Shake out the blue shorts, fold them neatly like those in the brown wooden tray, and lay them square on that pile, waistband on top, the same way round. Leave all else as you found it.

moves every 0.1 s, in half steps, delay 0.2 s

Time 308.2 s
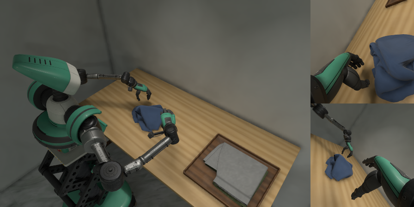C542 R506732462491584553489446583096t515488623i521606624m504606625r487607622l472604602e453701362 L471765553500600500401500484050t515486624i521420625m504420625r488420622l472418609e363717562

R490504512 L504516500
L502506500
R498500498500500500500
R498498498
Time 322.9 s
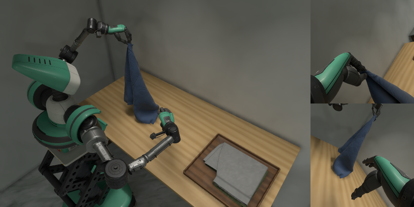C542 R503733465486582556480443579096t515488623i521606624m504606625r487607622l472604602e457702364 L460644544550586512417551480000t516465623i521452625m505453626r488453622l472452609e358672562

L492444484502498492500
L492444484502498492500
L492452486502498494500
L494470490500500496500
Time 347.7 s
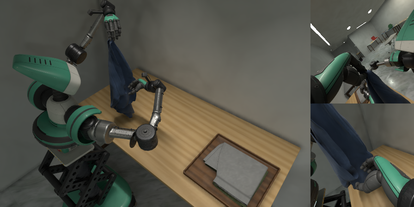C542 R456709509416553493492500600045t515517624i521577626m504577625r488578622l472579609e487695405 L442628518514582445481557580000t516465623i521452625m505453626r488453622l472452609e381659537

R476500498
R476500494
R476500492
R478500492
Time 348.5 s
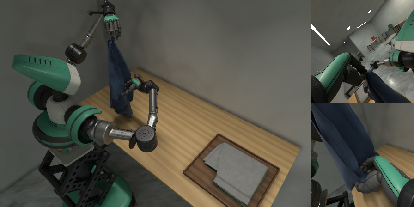C542 R447709507416553493492500600045t515517624i521577626m504577625r488578622l472579609e486695403 L442628518514582445481557580000t516465623i521452625m505453626r488453622l472452609e381659537

hold
R498500500
hold
hold
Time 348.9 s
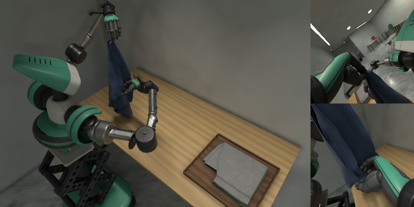C542 R447709507416553494492500600045t515517624i521577626m504577625r488578622l472579609e486695403 L442628518514582445481557580000t516465623i521452625m505453626r488453622l472452609e381659537

hold
hold
hold
hold
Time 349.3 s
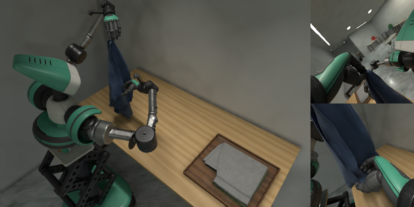C542 R447709507416553493492500600045t515517624i521577626m504577625r488578622l472579609e486695403 L442628518514582445481557580000t516465623i521452625m505453626r488453622l472452609e381659537

hold
hold
hold
R496500496t500503500i500497500m500497500r500497500l500497500
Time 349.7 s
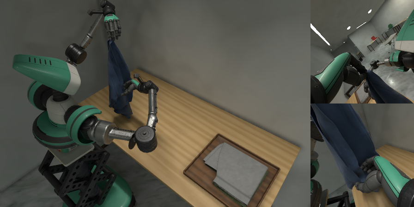C542 R447709507416553493492500600045t515517624i521577626m504577625r488578622l472579609e486695403 L442628518514582445481557580000t516465623i521452625m505453626r488453622l472452609e381659537

R494500494t500505500i500495500m500495500r500495500l500495500
R492500492t500505500i500494500m500495500r500495500l500495500
R490498492t500505500i500494500m500495500r500495500l500495500
R490498492t500504500i500494500m500495500r500495500l500495500
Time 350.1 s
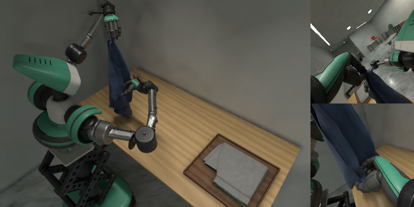C542 R446709507416553493492500600038t515520625i521573626m504574625r488574622l472576609e486696402 L442628518514582445481557580000t516465623i521452625m505453626r488453622l472452609e381659537

R490498492t500504500i500494500m500495500r500495500l500495500
R490500492t500504500i500494500m500495500r500495500l500495500
R492500492t500505500i500494500m500495500r500495500l500495500
Rt500505500i500494500m500495500r500495500l500495500
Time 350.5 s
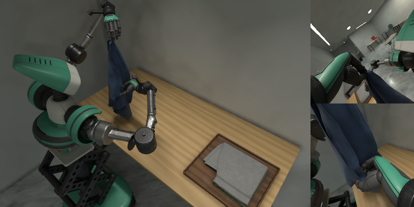C542 R444709505416553493492500600027t515525625i521566626m504567625r488568622l472569609e486696400 L442628518514582445481557580000t516465623i521452625m505453626r488453622l472452609e381659537

Rt500505500i500494500m500495500r500495500l500495500
R498498500t500505500i500494500m500495500r500495500l500495500
Rt500505500i500493500m500495500r500495500l500495500
Rt500505500i500493500m500495500r500494500l500495500
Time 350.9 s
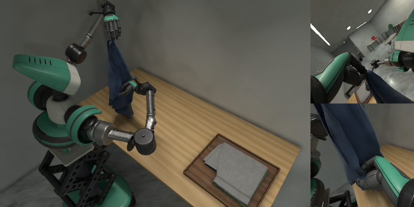C542 R443709504416553494492500600015t515530625i521559626m504562625r488562622l472564609e485696400 L442628518514582445481557580000t516465623i521452625m505453626r488453622l472452609e381659537

Rt500505500i500493499m500495500r500494500l500495500
Rt500506500i500493498m500494500r500494500l501495500
Rt500506500m500494500r500494500l501495500
Rt500508499m500494499r500494500l500495500
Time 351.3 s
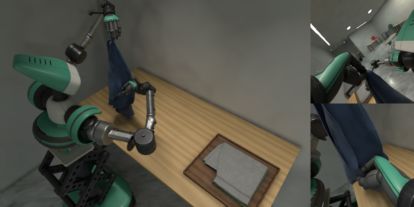C542 R443709504416553493492500600003t515535625i521552626m504556626r488555622l472557609e485696400 L442628518514582445481557580000t516465623i521452625m505453626r488453622l472452609e381659537

Rt500506498i500498499r500495500l500495500
Rt501520494i499491497m500494497
Rt503532486i498483493m501491495
Rt505541478i497478489m501488493
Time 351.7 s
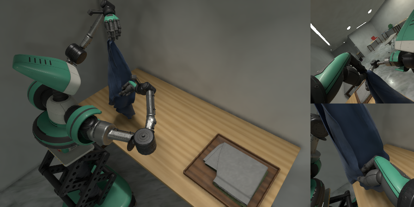C542 R443709504416553493492500600001t515536626i522551626m504552627r487548622l472551609e485696400 L442628518514582445481557580000t516465623i521452625m505453626r488453622l472452609e381659537

Rt505541478i498478489
hold
Rt505538480m502491495
hold
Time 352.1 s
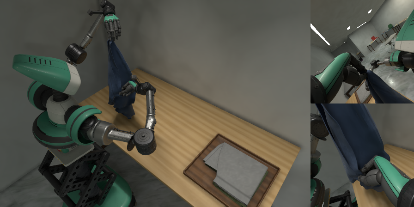C542 R443709504416553493492500600000t515540625i521551626m503549625r488547622l472549609e485696400 L442628518514582445481557580000t516465623i521452625m505453626r488453622l472452609e381659537

hold
hold
hold
hold
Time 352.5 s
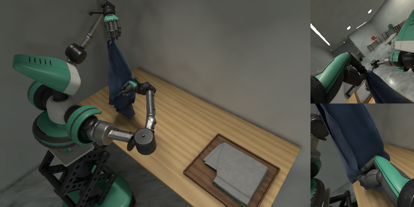C542 R443709504416553493492500600000t515540625i521552626m503549625r488547622l472549609e485696400 L442628518514582445481557580000t516465623i521452625m505453626r488453622l472452609e381659537

hold
hold
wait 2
L498498500e492502508
R502496498500502498500 L494496504500494500500e488512526
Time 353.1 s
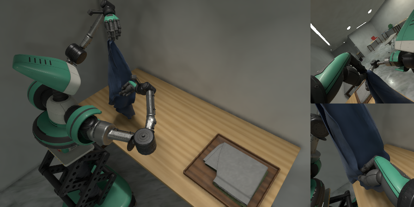C542 R443709504416553493492500600000t515540625i521552626m503549625r488547622l472549609e485696400 L442628518514582445481557580000t516465623i521452625m505453626r488453622l472452609e381659537

R504492498502506494500 L490496508500488500500e482522540
R504488498502508490500 L486498514500486500500
R506484498504508488500 L484496514500484500500
R508482498504508488500 L482496514500480500500
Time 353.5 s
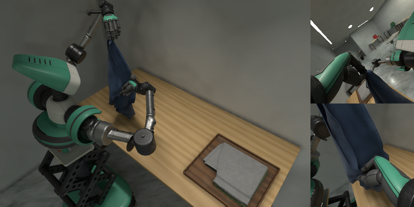C542 R444708504417556497495499600000t515540625i521552626m503549625r488547622l472549609e485695398 L441628520518582446475557578000t516465623i521452625m505453626r488453622l472452609e378663543

R508482496504508486500 L482496516498478500500
R510480496504508486500 L480496520498478500500
R510478496504510484500 L478496522500476500500
R512476494506512484500 L476498522500474500500
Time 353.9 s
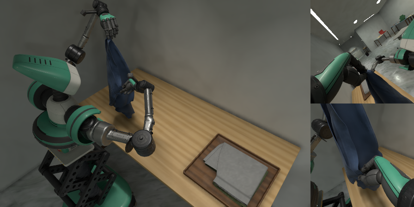C542 R446705504422563502500497600000t515540625i521552626m503549625r488547622l472549609e484694396 L438627522524582448466558574000t516465623i521452625m505453626r488453622l472452609e374667550

R512474494506512482500 L474500522500472500500
R514472494506512482500 L472500524500472500500
R514470494504512480500 L472500526500470500500
R516468492506512480500 L470500528500468500500
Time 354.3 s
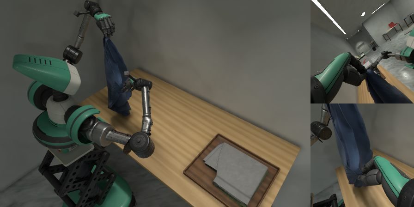C542 R449701503430571510508493599000t515540625i521552626m503549625r488547622l472549609e482693393 L434628527534582453453557567000t516465623i521452625m505453626r488453622l472452609e366671558

R516466492506514480500 L468502526500468502500e440514526
R516462492506514480500 L468506526500468502500e436512524
R516460492506514478500 L468506528500466500500
R518458494506514478500 L468508530500466500500
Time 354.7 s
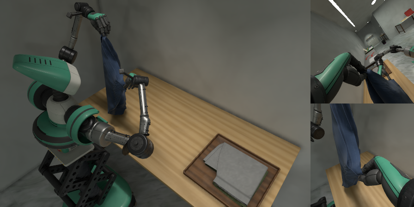C542 R453694502444580520516487598000t515540625i521552626m503549625r488547622l472549609e481692391 L428629534544582463438557553000t516465623i521452625m505453626r488453622l472452609e352676565

R518458494506514478500 L466510530500466500500
R518454494506514478500 L468512528500466500500
R516454494506514478500 L468514526500464500500
R516452494506516476500 L468516524500464500500
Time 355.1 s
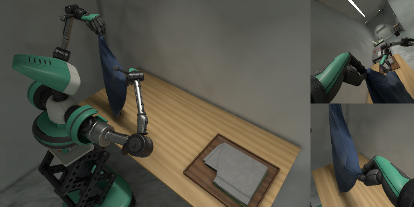C542 R457686501459587528523480595000t515540625i521552626m503549625r488547622l472549609e481690390 L422631540552582474427558537000t516465623i521452625m505453626r488453622l472452609e340679568

R514452496506516476500e498478504 L468516524500464502500
R514450498506514478500e500476506 L470518524500466502500
R512448500506514478500e502476510 L472518522500466500500
R512450500506514478500e504480514 L476518522500466500500
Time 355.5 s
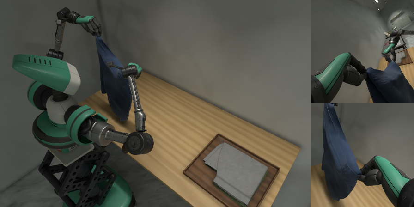C542 R461678501475591534529473592000t515541625i521552626m503549625r488547622l472549609e481688391 L417634545556582486420557520000t516465623i521452625m505452626r488453622l472452609e331681569

R510450502508516478500e504480516 L478518520502466502500
R508452502508514478500 L478518518502466502500
R506454504506514480500 L480516516500468500500
R504456504506514480500 L482516514500468500500
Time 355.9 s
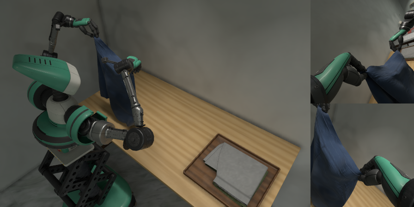C542 R464667502495591541533463587000t515541625i521552626m503549624r488547622l472549609e481682395 L412639551557582502418557498000t515465623i521452625m505452626r488453622l472452609e318682568

R504458506506514480500 L484516514500470500500
R504460506506512480500 L486514514500470500500
R502462506504512482500 L488512512500472500500e478494492
R500464506504512482500 L490510510500472502500
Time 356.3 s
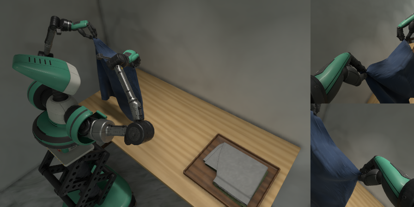C542 R466659503509590543536456583000t515541625i522552626m503549624r488547622l472549609e482678398 L409642554556582512420558483000t515465623i521452625m505452626r488453622l472452609e314682567

R500468506504510484500 L490512508500474502500
R500470506506510484500 L492510508500476500500
R500472506506510486500 L492508508500478500500
R498476506504508488500 L492506506500480500500
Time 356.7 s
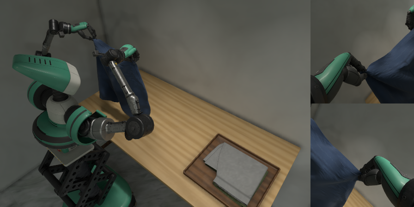C542 R467651504525586545536449578000t515541625i522552626m503548624r488547622l472549609e482672403 L407645557552582524425557466000t515465623i521452625m505452626r488453622l472452609e310681565

R500478504502508488500 L494504506500482500500
R500480504502506490500 L496504506500484500500
R500484504504506492500 L496504504500486500500
R498490502502504494500
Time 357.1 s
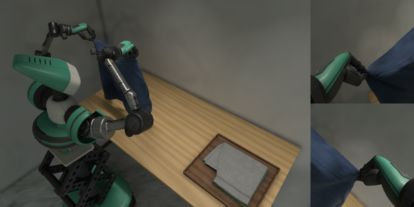C542 R467647506535582545536444575000t515541625i522552626m503548624r488547622l472549609e481669406 L405646559549582530431558457000t515465623i521452625m505452626r488453622l472452609e311679565

L498500500502496500500
hold
hold
hold
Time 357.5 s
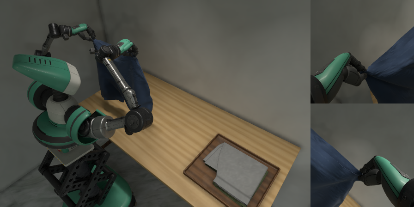C542 R467646506538581545536443574000t515541625i522552626m503548624r488547622l472549609e481668407 L405647559548581533433558454000t515465623i521452625m505452626r488453622l472452609e311679565

hold
hold
L500500500
hold
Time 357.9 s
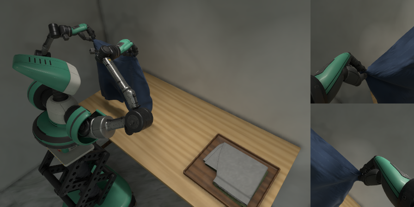C542 R467646506537581545535443574000t515541625i522552626m503548624r488547622l472549609e481668407 L405647559548581533432558454000t515465623i521452625m505452626r488453622l472452609e311679565

hold
hold
hold
hold
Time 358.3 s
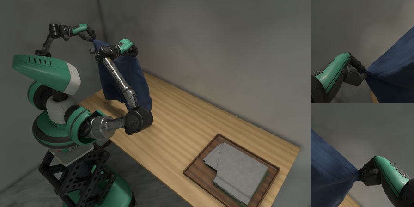C542 R467646506537581545536443574000t515541625i522552626m503548624r488547622l472549609e481668407 L405647559548581533432558455000t515465623i521452625m505452626r488453622l472452609e311679565

hold
hold
hold
hold
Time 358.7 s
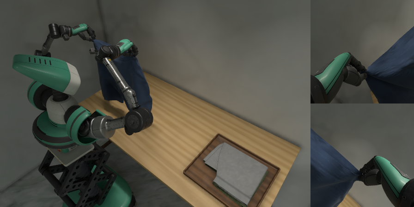C542 R467646506537581545536443574000t515541625i522552626m503548624r488547622l472549609e481668407 L405647559548581533432558455000t515465623i521452625m505452626r488453622l472452609e311679565

hold
hold
hold
hold
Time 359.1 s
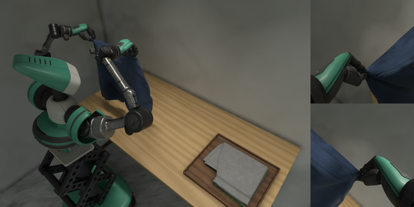C542 R467646506537581545536443574000t515541625i522552626m503548624r488547622l472549609e481668407 L405647559548581533432558455000t515465623i521452625m505452626r488453622l472452609e311679565

hold
hold
hold
hold
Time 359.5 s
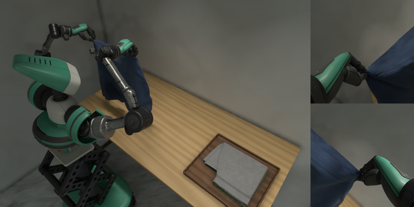C542 R467646506537581545536443574000t515541625i522552626m503548624r488547622l472549609e481668407 L405647559548581533432558455000t515465623i521452625m505452626r488453622l472452609e311679565

hold
hold
hold
hold
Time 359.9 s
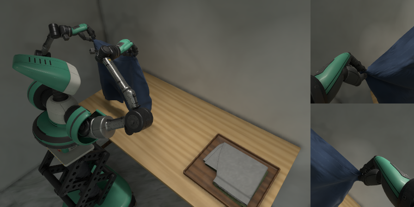C542 R467646506537581545536443574000t515541625i522552626m503548624r488547622l472549609e481668407 L405647559548581533432558455000t515465623i521452625m505452626r488453622l472452609e311679565

hold
hold
hold
hold
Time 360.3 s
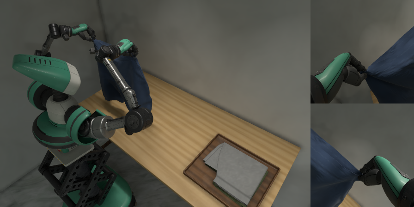C542 R467646506537581545536443574000t515541625i522552626m503548624r488547622l472549609e481668407 L405647559548581533432558455000t515465623i521452625m505452626r488453622l472452609e311679565

hold
hold
hold
hold
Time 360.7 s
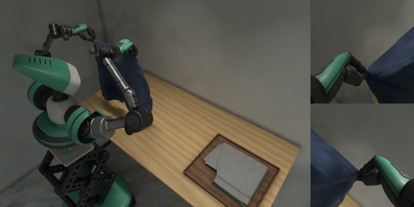C542 R467646506537581545536443574000t515541625i522552626m503548624r488547622l472549609e481668407 L405647559548581533432558455000t515465623i521452625m505452626r488453622l472452609e311679565

hold
R506480500e496490500 L500480504
R514448504504500498500e492480508 L502448512502500498500
R524372516524500490500e488462524 L512374526514500480500e540460496
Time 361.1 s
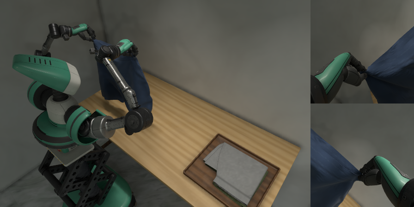C542 R467645506537581545536443574000t515541625i522552626m503548624r488547622l472549609e481667407 L405646560548581533432558454000t515465623i521452625m505452626r488453622l472452609e311679565

R530320526540500482500e484454538 L522320536524500464500e552448494
R522356520534500484500 L516356526522500468500
R506456504512500494500 L504456508508498490500
R486602484474500512500 L486602482484498524500
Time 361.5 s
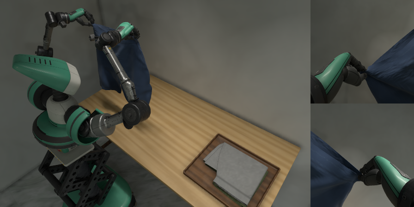C542 R473617511544568559530428562000t515541625i522552626m503548624r488547622l472549609e478659413 L409618565561568541443573462000t515465623i521452625m506452626r488453622l472452609e320669564

R472696468448500526500e516544466 L472698466466500550500e450550506
R476666472454500522500e512534470 L476668472470500542500
R490554488482500508500 L488554490488500516500
R514396512526500488500 L510396516516500476500
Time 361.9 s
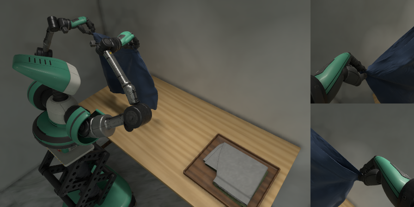C542 R469642506536583543536445575000t515541625i522552626m503548624r488547622l472549609e480664410 L405643561545584531430555453000t515465623i521452625m506452626r488453622l472452609e316675565

R530300528554500474500e484458534 L524300534534500452500
R524328522548500478500e484462528 L520330528530500458500
R508442506518500492500 L506442510512500484500
R486598486476500512500 L488598484484500522500
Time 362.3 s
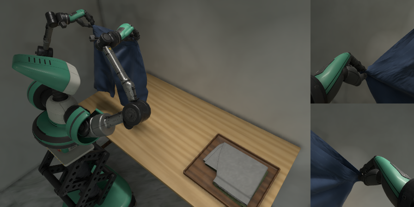C542 R472618510543568559530428562000t515541625i522552626m503548624r488547622l472549609e478660413 L409619565560569540442572461000t515465623i521452625m506452626r488453622l472452609e320670564

R472696470446500524500e516542468 L472696466466500548500e450550506
R476666472454500522500e512536472 L474666470472500542500
R492552488482500508500e502508490 L488554488490500516500
R514394514526500488500e490474516 L512398516516500478500
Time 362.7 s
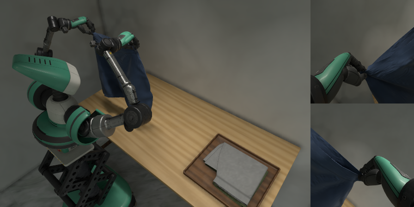C542 R469642506536583542536446576000t515541625i522552626m503548624r488547622l472549609e480664410 L405643561545584531431555453000t515465623i521452625m505452626r488453622l472452609e316675565

R530296530554500474500e482454534 L526300534534500452500
R524326522548500478500 L520328528530500458500
R508440506520500492500 L504440510512500482500
R486596484484500508500 L484596484490500514500e458536504
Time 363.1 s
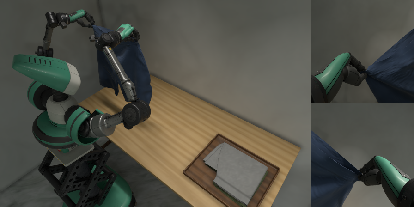C542 R472618510543569558530428563000t515541625i522553626m503548624r488547622l472549609e478660413 L409619565560569540442572462000t515465623i521452625m506452626r488453622l472452609e320670564

R472696466462500516500 L470696466476498534500e424566504
R476666468468500514500 L472668470480498530500
R490572482 L484574486490500514500
R500506494496500502500
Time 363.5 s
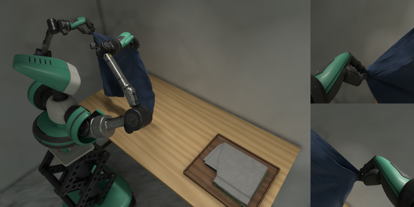C542 R469642506539579548534440572000t515541625i522553626m503548624r488547622l472549609e480666408 L405643561550580534434561455000t515465623i521452625m506452626r488453622l472452609e313676565

hold
R502496500
hold
hold
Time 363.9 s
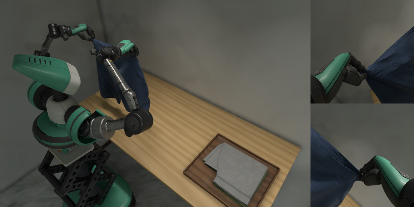C542 R468646505537581545535442574000t515541625i522553626m503548624r488547622l472549609e481669405 L404647560548582532432558454000t515465623i521452625m506452626r488453622l472452609e309680565

hold
hold
hold
hold
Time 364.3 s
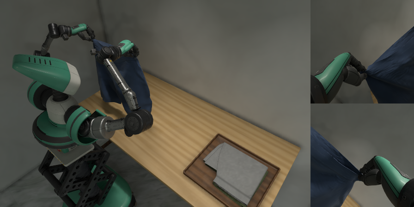C542 R468646505537581545535443574000t515541625i522553626m503548624r488547622l472549609e481669405 L404647560548582532432558454000t515465623i521452625m506452626r488453622l472452609e309680565

hold
hold
hold
hold
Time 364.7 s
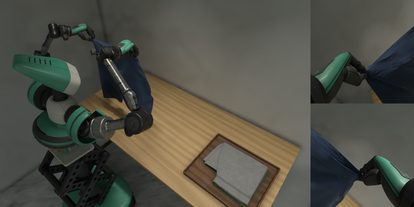C542 R468646505537581545535443574000t515541625i522553626m503548624r488547622l472549609e481669405 L404647560548582532432558454000t515465623i521452625m506452626r488453622l472452609e309680565

hold
hold
hold
hold
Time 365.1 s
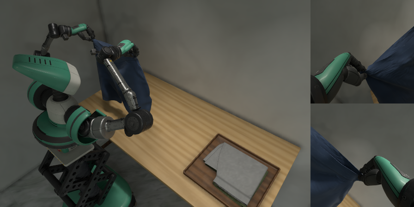C542 R468646505537581545535443574000t515541625i522553626m503548624r488547622l472549609e481669405 L404647560548582532432558454000t515465623i521452625m506452626r488453622l472452609e309680565

hold
hold
hold
hold
